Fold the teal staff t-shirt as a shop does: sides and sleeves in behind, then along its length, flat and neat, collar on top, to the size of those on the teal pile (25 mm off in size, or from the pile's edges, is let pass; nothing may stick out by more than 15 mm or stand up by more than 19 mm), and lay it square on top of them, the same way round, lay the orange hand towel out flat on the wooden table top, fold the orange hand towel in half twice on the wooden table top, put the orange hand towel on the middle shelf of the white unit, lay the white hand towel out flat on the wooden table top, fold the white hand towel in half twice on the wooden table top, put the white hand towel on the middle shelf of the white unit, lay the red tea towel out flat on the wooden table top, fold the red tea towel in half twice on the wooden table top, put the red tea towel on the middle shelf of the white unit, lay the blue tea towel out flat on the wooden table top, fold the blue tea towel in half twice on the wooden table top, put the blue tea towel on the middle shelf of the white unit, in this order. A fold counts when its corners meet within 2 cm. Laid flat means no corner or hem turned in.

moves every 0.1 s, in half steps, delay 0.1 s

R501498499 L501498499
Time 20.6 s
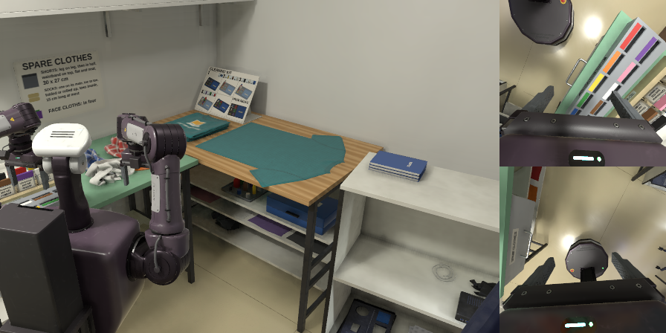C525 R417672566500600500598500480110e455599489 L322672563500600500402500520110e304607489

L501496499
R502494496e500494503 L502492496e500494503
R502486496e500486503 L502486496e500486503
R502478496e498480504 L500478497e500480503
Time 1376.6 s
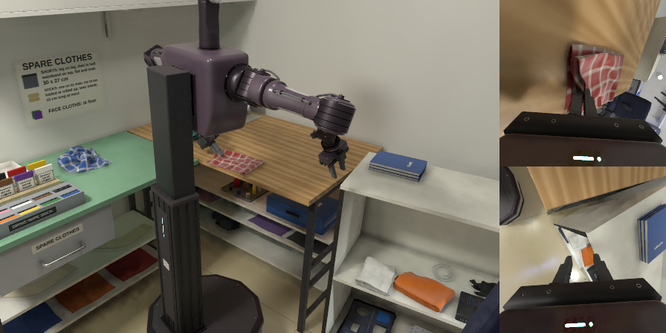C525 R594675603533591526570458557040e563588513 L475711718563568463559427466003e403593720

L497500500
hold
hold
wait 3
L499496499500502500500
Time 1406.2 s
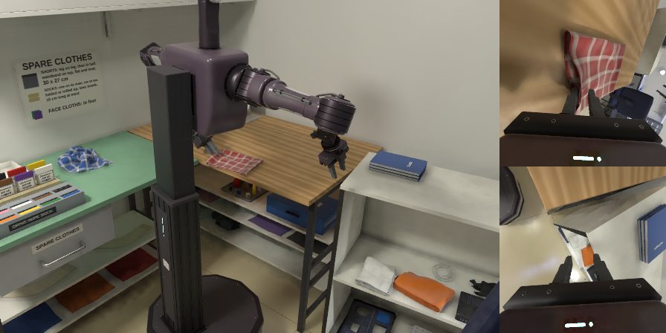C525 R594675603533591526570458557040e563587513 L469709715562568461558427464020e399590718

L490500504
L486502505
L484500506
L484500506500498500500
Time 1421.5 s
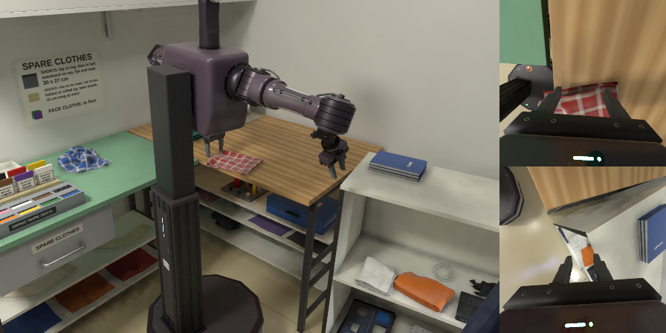C525 R594675603533591526570458557040e563587513 L467711722502600503564497576080e408593722

L499516499
L499510499
L499506499
hold
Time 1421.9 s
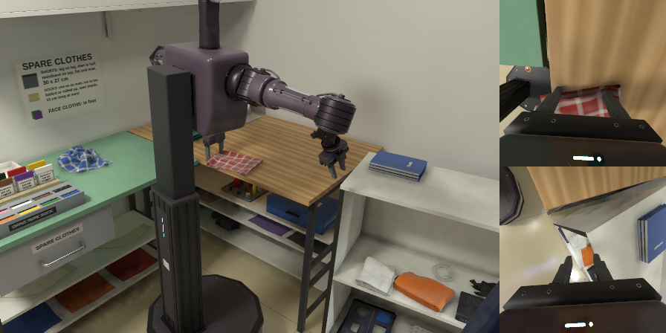C525 R594675603533591526570458557040e563587513 L467714722502600503564497576079e409594723

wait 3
L500502500500500500505
L501502501500500500510
L503502503
L502502506500500500516
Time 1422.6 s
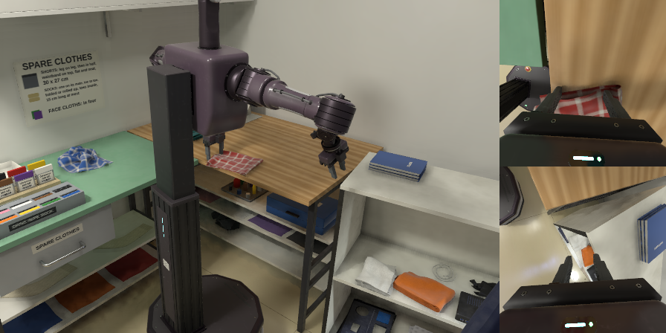C525 R594675603533591526570458557040e563587513 L467714722502600503564497576092e409595723

L502502506
L501502504
hold
hold
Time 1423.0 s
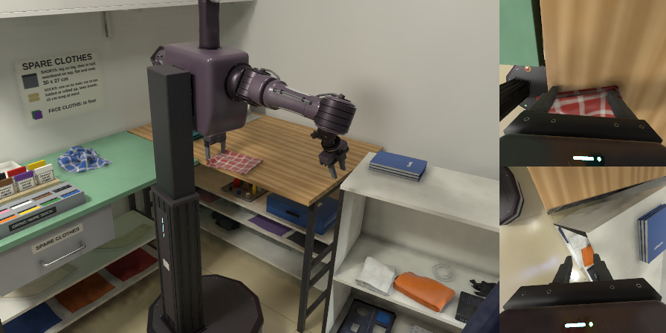C525 R594675603533591526570458557040e563587513 L468714723502600502564497576095e410595723

hold
L499498501
L499496501
L500492500
L499486499500500500497
L499482499500502500500
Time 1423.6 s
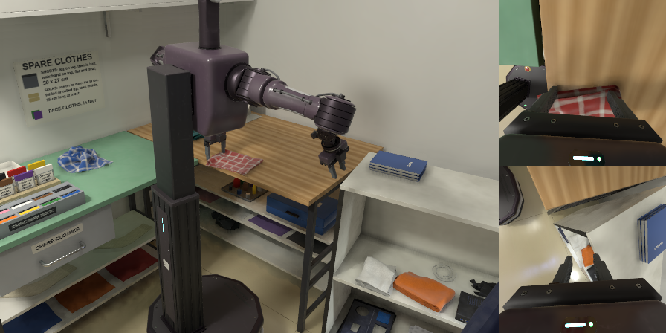C525 R594675603533591526570458557040e563587513 L468712723502600502564497576096e409594723

L499482499500506497493
L496482498498516494500
L493480498495524494490
L490476495495526494500
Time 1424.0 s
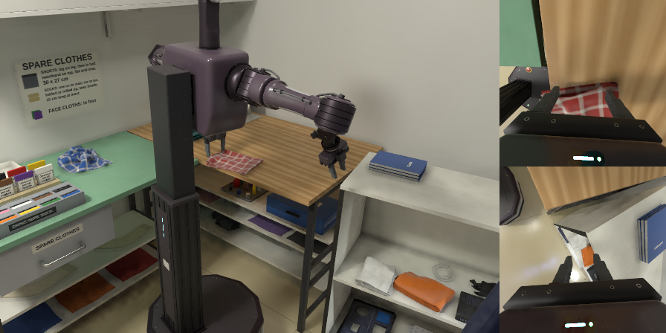C525 R594675603533591526570458557040e563587513 L467709723505600501571496571083e405592721

L486476494495526491495
L483474493495526491500
L481472493496528493494
L478472493496528493500
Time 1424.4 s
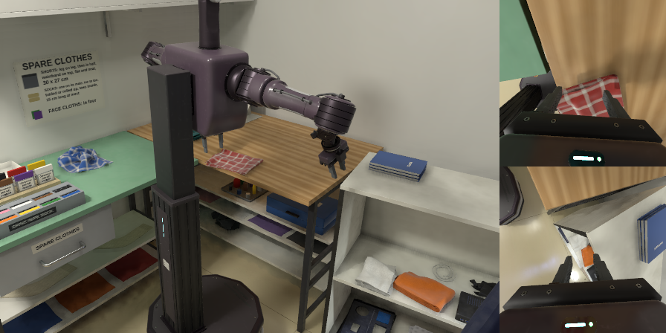C525 R594675603533591526570458557040e563587513 L464703722510599495583494555073e398588717

L478472493493526493500
L482474495495520494500
L485482495497514497500
L492490497499508499500
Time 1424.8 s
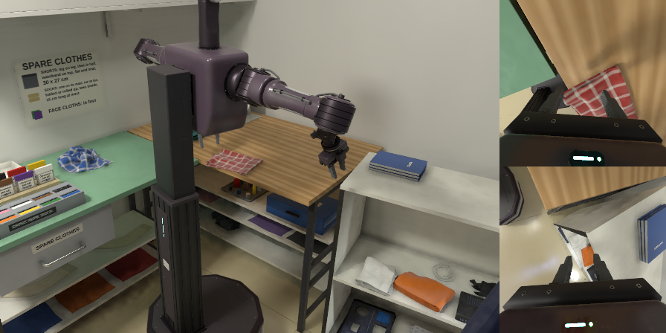C525 R594675603533591526570458557040e563587513 L460698721513599490592492539072e393584713

L497496497499502499497
hold
L499500499
hold
